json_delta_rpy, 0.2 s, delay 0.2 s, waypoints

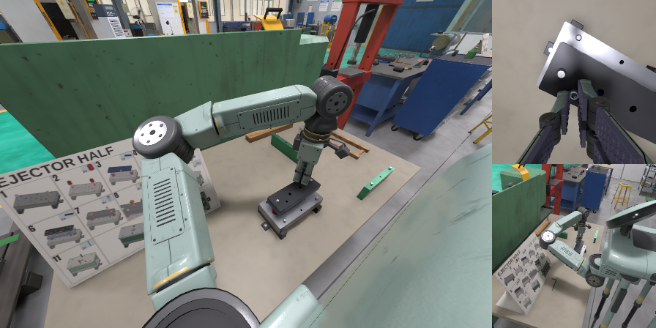R 413 -392 130, 0 0 -100, -44 90 0, 8. Base. Camera 224 -48 504, 61 -42 -67, -57 -82 0

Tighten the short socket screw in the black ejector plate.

{"arm": {"position": {"x": 2.3, "y": -3.2, "z": -0.1}, "rotation": {"roll": 0.0, "pitch": 0.0, "yaw": -29.9}, "grip": 0.05}, "base": {"forward": -0.1, "left": 0.1, "turn_left": 0.0}}
